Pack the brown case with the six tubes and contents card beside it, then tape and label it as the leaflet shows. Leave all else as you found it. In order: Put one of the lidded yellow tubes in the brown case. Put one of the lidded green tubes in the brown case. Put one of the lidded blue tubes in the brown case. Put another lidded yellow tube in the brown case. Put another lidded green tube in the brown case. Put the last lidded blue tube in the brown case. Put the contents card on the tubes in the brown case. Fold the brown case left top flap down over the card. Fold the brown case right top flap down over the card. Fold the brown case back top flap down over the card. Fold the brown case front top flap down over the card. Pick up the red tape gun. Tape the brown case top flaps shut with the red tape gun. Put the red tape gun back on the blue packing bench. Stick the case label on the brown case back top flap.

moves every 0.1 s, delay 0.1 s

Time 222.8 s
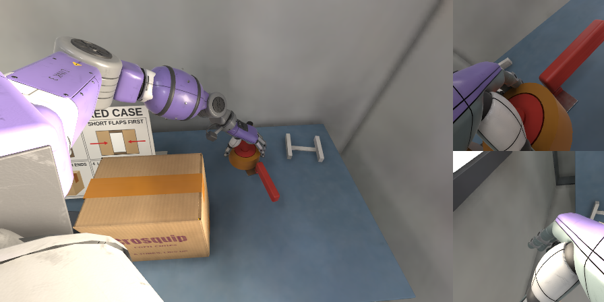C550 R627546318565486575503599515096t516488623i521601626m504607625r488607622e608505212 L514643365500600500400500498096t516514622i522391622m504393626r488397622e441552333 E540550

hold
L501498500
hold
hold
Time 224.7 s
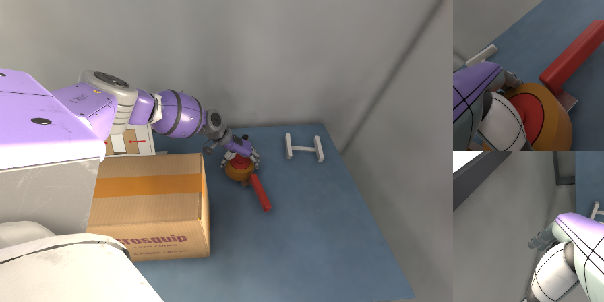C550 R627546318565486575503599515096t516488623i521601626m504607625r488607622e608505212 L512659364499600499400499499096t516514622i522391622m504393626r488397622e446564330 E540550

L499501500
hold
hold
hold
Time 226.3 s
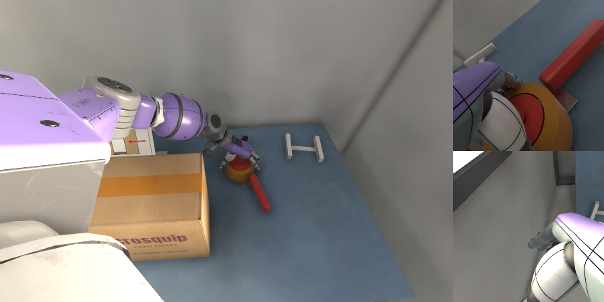C550 R627546318565486575503599515096t516488623i521601626m504607625r488607622e608505213 L513659364500600499400500499096t516521620i522384620m504391625r488395622e446564330 E540550

Lt499504496i499498495m500491494r500489494
Lt499509493i499487485m500486490r500486492
Lt499511490i499484481
Lt498505495i500489490m500495496r500492494
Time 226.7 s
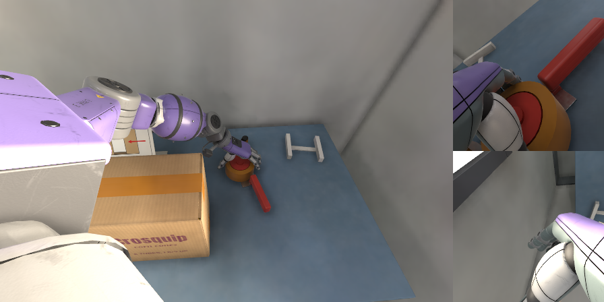C550 R627546318565486575503599515096t516488623i521601626m504607625r488607622e608505212 L512659364499600499400499499096t516527615i521377611m504380617r488383615e446564330 E540550

Lt500500499i500499501
Lt500497502i500505507
Li500506507
Li500506506
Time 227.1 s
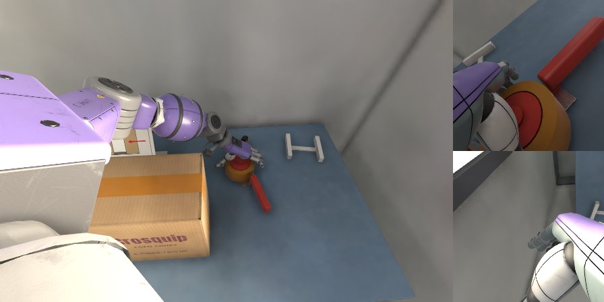C550 R627546318565486575503599515096t516488623i521601626m504607625r488607622e608505212 L512659364499600499400499499096t515529613i521373609m504377615r488377611e446564330 E540550

hold
L500499500
L500491500
L500480501
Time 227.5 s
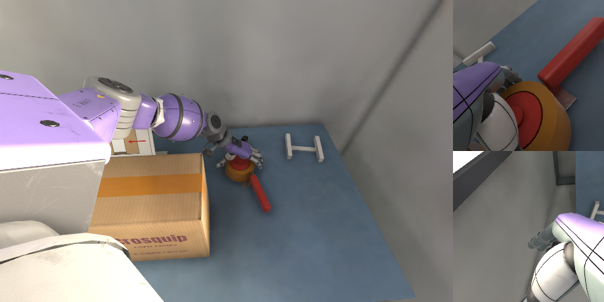C550 R627546318565486575503599515096t516488623i521601626m504607625r488607622e608505212 L512659364499600499400499499096t515529613i521378614m504377615r488377611e445563330 E540550

L500466501e487472508
L500456500e484465509
L499449499e481463506
L498447498e479466502
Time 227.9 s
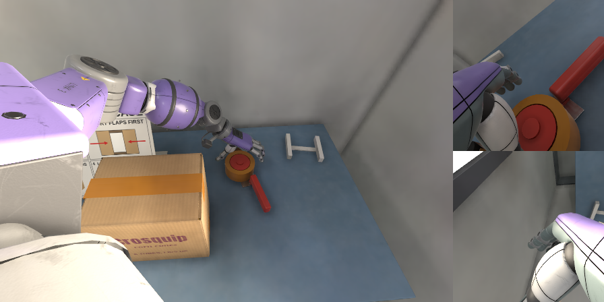C550 R627546318565486575503599515096t516488623i521601626m504607625r488607622e608505212 L512644364499600500400499499096t515529613i521378614m504377615r488377611e439550333 E540550

L497445497e478468499
L496446495e479472497
L495446494e478475494
L495446493
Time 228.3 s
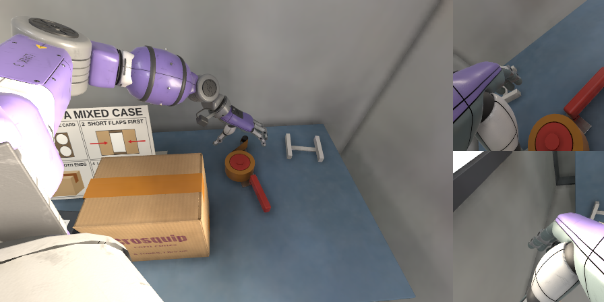C550 R627545318565486575503599515096t516488623i521601626m504607625r488607622e608505212 L510619363499600500400499499096t515529613i521378614m504377615r488377611e430538332 E540550

L494447493
L495448493
L495446494
L495447493
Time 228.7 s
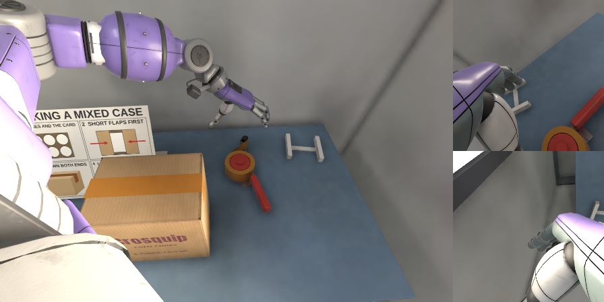C550 R627546318565486575503599515096t516488623i521601626m504607625r488607622e608505212 L508599360499600500400499499096t515529613i521378614m504377615r488377611e421532327 E540550

L495450493
L495452494
L495460496
L497472497
